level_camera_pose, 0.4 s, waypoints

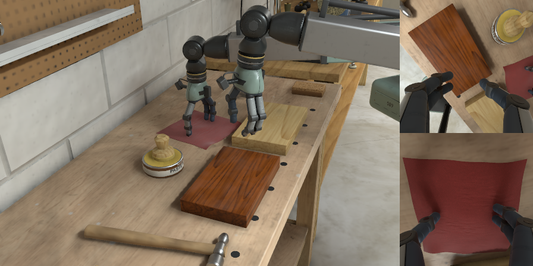R -32 599 1187, 0 100 1, 56 -1 83, 96, tips 0 -57 145, 12 56 147, -12 56 146. L 76 462 906, -13 99 2, -49 -8 87, 48, tips 0 33 146, 12 -32 147, -12 -32 147. Camera 615, -2 47 88, 100 5 0
R492650547500600501556499583096t500500500i500500500m500500500 L519615477487599502451492587048t500500500i500500500m500500500

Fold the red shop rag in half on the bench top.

R492647547500600500557500582096t500500501m500501500 L519615477487599503451492587048
